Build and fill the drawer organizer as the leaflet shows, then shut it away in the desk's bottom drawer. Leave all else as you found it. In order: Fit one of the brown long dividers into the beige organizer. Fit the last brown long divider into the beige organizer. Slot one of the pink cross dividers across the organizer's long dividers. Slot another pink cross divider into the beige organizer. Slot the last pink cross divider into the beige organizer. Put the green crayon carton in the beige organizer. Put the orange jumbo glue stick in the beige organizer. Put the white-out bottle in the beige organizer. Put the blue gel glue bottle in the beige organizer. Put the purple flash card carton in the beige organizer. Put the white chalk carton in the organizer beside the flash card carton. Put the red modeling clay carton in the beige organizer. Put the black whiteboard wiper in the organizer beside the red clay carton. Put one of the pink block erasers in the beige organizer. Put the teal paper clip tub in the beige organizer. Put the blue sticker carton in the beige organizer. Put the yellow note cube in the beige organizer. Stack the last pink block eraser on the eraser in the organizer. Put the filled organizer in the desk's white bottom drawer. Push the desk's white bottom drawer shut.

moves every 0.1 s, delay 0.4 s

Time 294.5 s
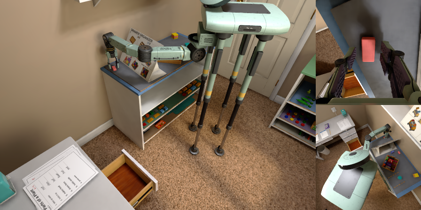C544 R409727605500600500590500543049e480666548

hold
hold
hold
hold
hold
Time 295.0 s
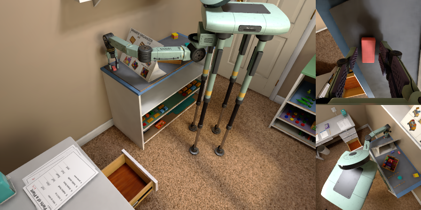C544 R409727605500600500590500543031e480667548

hold
hold
hold
hold
hold
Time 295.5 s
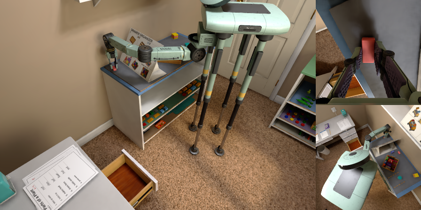C544 R409727605500600500590500543024e480667548

hold
hold
R501500501
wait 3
R509486492
R519470482
R529459471
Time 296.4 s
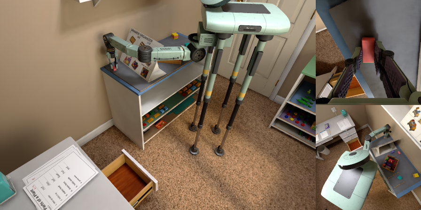C544 R410727605500600500590500543024e480667548

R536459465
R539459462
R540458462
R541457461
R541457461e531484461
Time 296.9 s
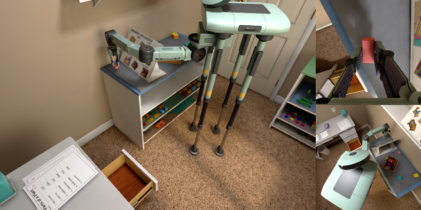C544 R419714597499600500590501543024e486658531

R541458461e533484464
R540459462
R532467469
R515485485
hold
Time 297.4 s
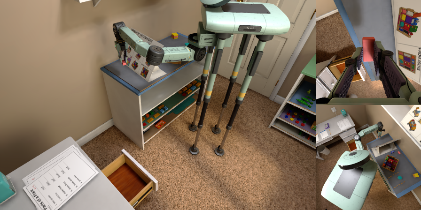C544 R442690574499600501590501543015e502649509

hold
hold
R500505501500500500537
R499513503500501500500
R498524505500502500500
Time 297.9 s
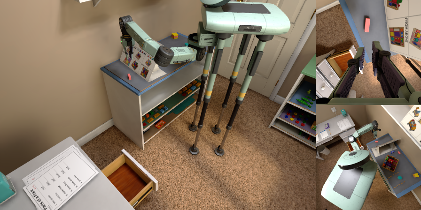C544 R450682566500600500590500543015e509645502

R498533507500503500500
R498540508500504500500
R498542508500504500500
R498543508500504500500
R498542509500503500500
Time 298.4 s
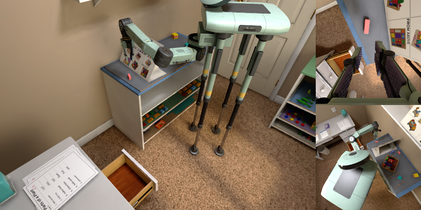C544 R449691568500600500591500541039e508649502

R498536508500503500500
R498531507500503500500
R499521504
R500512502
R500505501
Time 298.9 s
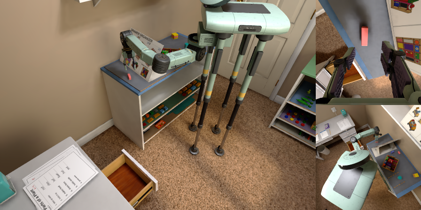C544 R448712572500600500594500535052e504660503

hold
hold
hold
R500506499500501500500
R499512499500502500500
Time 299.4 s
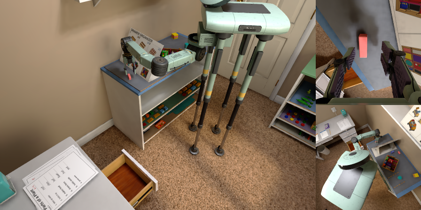C544 R448720574500600500594500533052e503663503

R499516499
R500516500
R501512500
R501508500
R502502500
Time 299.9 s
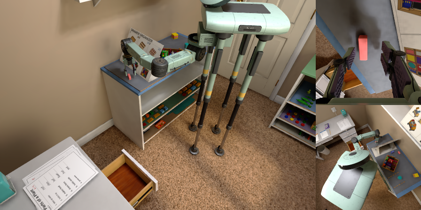C544 R447724574500600500595500531052e503665503

R503499501
R503496501
R504495501
R505494502
R505494502
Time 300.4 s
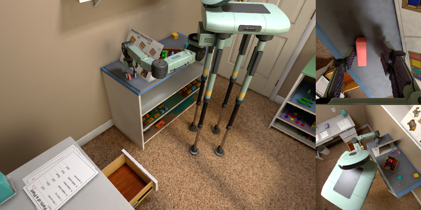C544 R448728574500600500595500531052e504666503

R506495502
R507496502
R507497503
R507498503
R506498502
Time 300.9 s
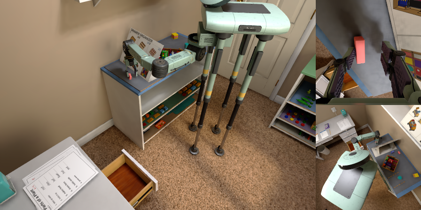C544 R451724575500600500595500531052e504665502

R503498501
R498497500
R494495498
R491495497
R490497496
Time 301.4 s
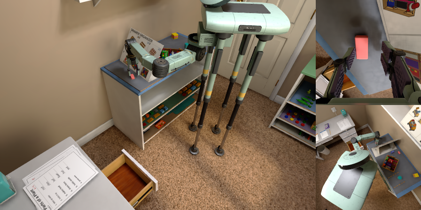C544 R454723576500600500595500531052e505664501

R493499497
R497500499
hold
hold
R501507500500499500497
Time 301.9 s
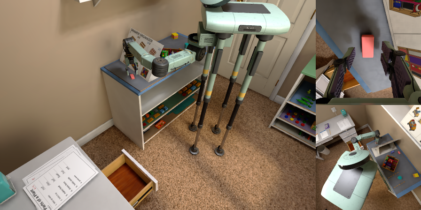C544 R450722575500600500595500531052e504663502

R502514501501498500500e500511499
R501514501
R500509500
R500504500
hold
hold
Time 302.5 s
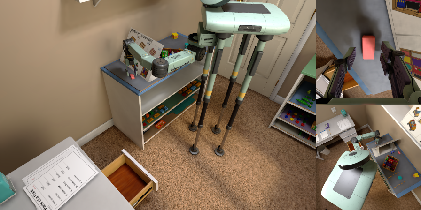C544 R450725575500600500594499533049e504666502

R500500500500500501466
hold
hold
hold
hold
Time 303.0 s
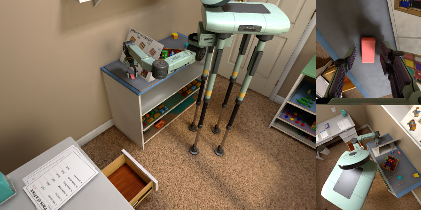C544 R450727575500600501594500533048e504667502

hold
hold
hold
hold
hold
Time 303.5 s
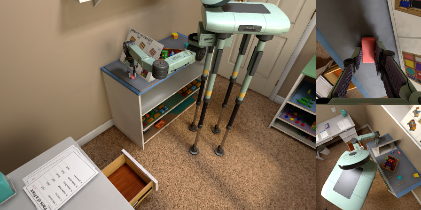C544 R450727575499600501594500533025e504667502

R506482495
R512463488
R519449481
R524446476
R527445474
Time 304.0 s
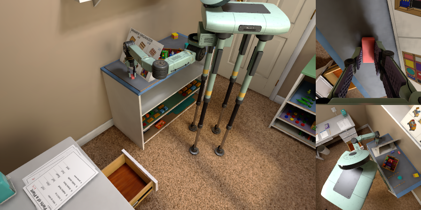C544 R452722574499600501594501533024e505666501

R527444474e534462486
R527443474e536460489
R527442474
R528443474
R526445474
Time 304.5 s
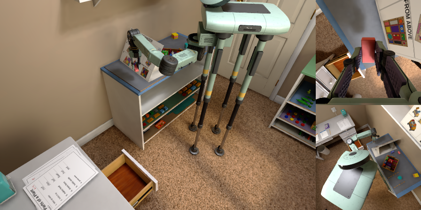C544 R463696562498600501594501533026e520650492

R525446475499500498500
R523452478
R517465484
R510478490
R504490495
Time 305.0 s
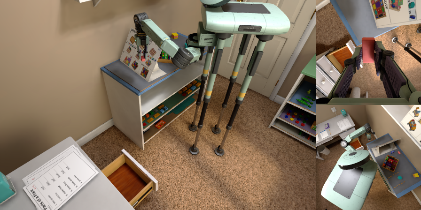C544 R478666549499600501594501533024e537637488

R501497499500500500500
hold
hold
hold
B498497496
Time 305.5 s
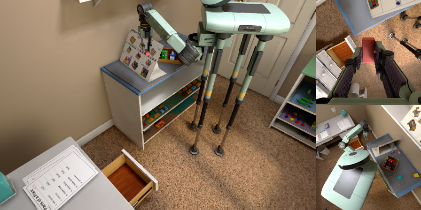C544 R483656544500600500594500533024e542634488

B496492490
B492486483
B489480476
B486474470
B483470464
B480466458
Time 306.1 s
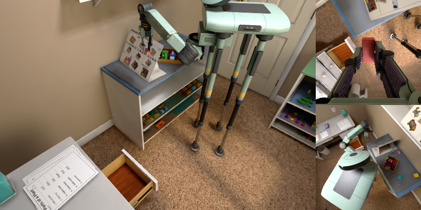C544 R485656553500600500596500529024e542634493

B479464455
B477460452
B477460451
B476458449
B476459449
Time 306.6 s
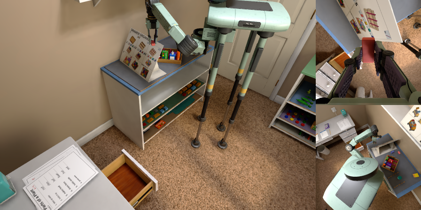C544 R496656585500600500599500517024e545634520

B476460450
B478462453
B479464457
B482468461
B484472465
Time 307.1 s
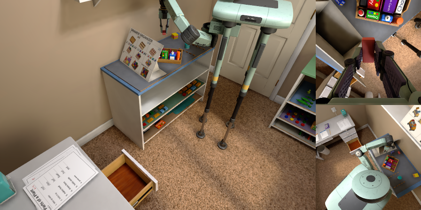C544 R518656629500600500600500498024e555634555

R500500499 B487477471
B490482478
B493487484
B496493492
hold
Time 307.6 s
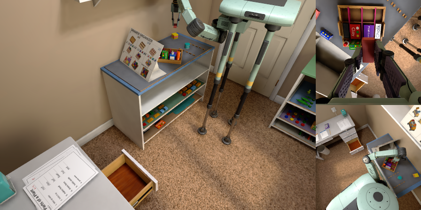C544 R542656659500600500599500483024e566634580

hold
hold
hold
hold
R501506501
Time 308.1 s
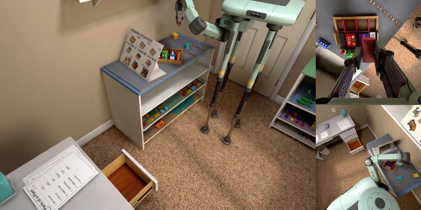C544 R546656663500600500598500481024e569634585

R503516502
R505535504500499500500e506504491
R507552505e509505487
R508561505500499500500e503514489
R507562505501499500500e497523491
R507560506501499500500
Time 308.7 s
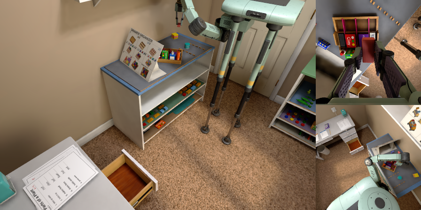C544 R547660664500600500598500481024e570635583

R508560505
R507554505500499500500
R506548505
R504533503
R503521502
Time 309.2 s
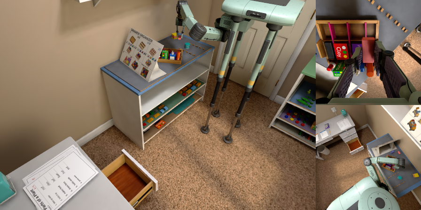C544 R550693667500600500599500484024e569646579

R502510501
R500502500
R500499499500499500500
hold
R500500500
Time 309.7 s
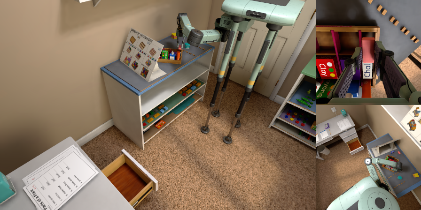C544 R553712669500600500599500484024e566652579

hold
hold
R499500500
hold
R499500499
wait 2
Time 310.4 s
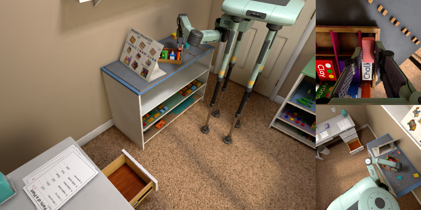C544 R553712668500600500599500485024e566652579

hold
R501507500
R501514500
R501518500
R501517500
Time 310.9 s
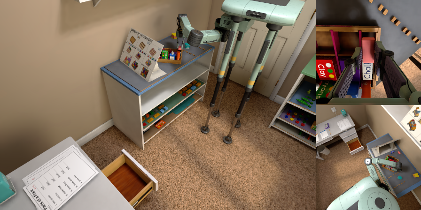C544 R552712668500600500599500485024e566652579

R501513500
R501508500
hold
R500501500501500500511
hold
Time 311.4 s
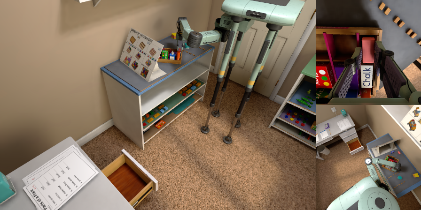C544 R553721668500600500599500485024e565656579

hold
hold
hold
hold
R506496509499500500540
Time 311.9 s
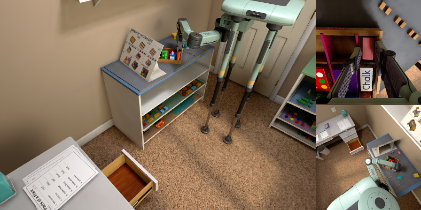C544 R553721668500600501599500485035e566657578

R514490521499500500540
R523484537500501500540
R530482548500500500540
R534487554500500500540
R534495554500500500540
R527502542501500500538
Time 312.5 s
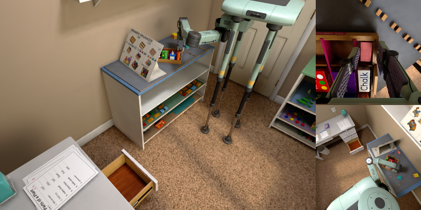C544 R559717677500600500599500485035e560653586

R518505529
R509504515
hold
hold
hold
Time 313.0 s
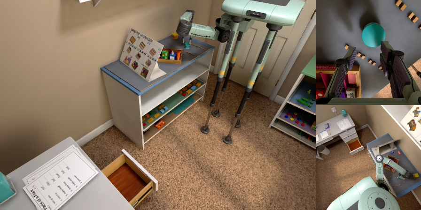C544 R574715700499600500599501485061e547647614

hold
hold
R500511500
R501521500
R501520501
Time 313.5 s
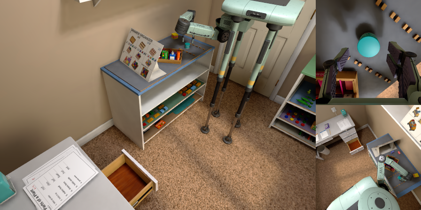C544 R575715701500600500599500485075e547647615

R500512500
R500505500500500499500
hold
hold
R500500500500500500466
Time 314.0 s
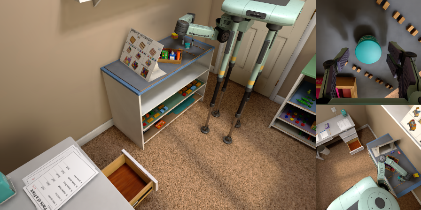C544 R575723702500600500599500485076e546650616

hold
hold
hold
hold
hold
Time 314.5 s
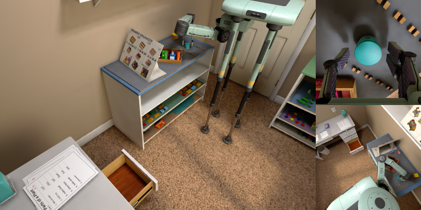C544 R575723702501600500599499485065e546650616

hold
hold
hold
R500500500500500501490
hold
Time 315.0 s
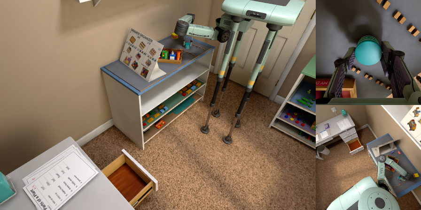C544 R575723702501600500599499485049e546650616

hold
hold
hold
R490490495
R478479488
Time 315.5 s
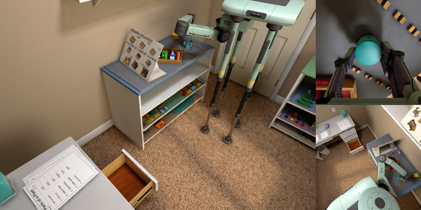C544 R575723702500600500599500485049e546650616

R465473480
R456475475
R450475472
R451477472
R451487472499501500500
R450499473
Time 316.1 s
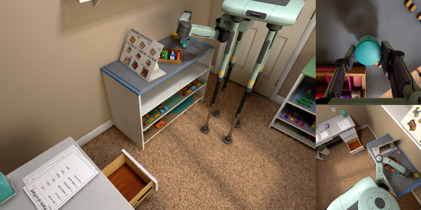C544 R558712693500600501599500485049e551648604

R450509473
R455513475
R466511480
R478507488
R489504495e500505498
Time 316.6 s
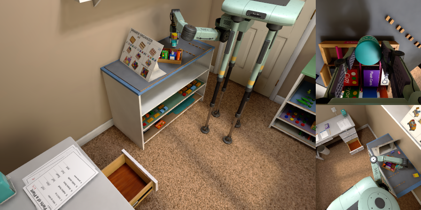C544 R534708679501600500599499484049e557651592

Re499506499
hold
hold
R502508501
R503516501
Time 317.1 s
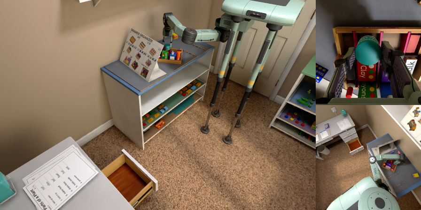C544 R524712673500600500599500484049e557655589

R502519501
R501516501
R501513501
R500508500
R500504500
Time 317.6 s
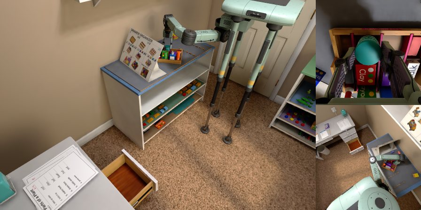C544 R524717674500600500599500484049e557657589

R500501500500500500513
hold
hold
hold
hold
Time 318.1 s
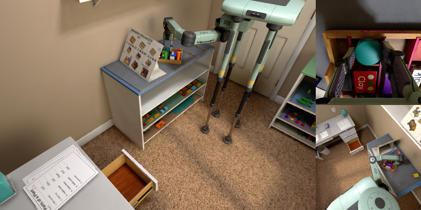C544 R525721674500600500599500484053e556659589

hold
R497489499500499500500
R491477496500496500500
R475470489500489500500
R460470483500482500490
R451476480500477500500
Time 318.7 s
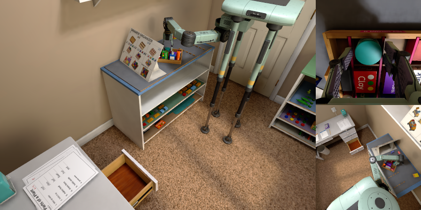C544 R524721674500600500599500484062e556658589

R449485480500475500500
R447499479500473501500
R447512478500472501500
R449520479499474501500
R455522481499477501500
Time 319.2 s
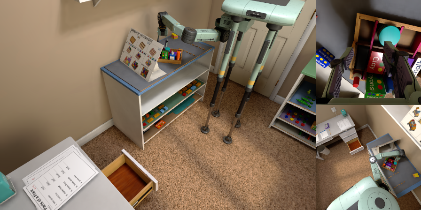C544 R507707667501600500599499513052e556652592

R467518487500483501500
R479511492500490501500
R491505496499496501500
R497502499
R500501500500500501500
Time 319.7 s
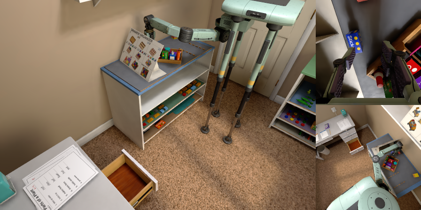C544 R481714656501600500583499556052e550657600

hold
R500502500500499501500
R500510500500497501500
R501517499500495500500
R501518499500496500500
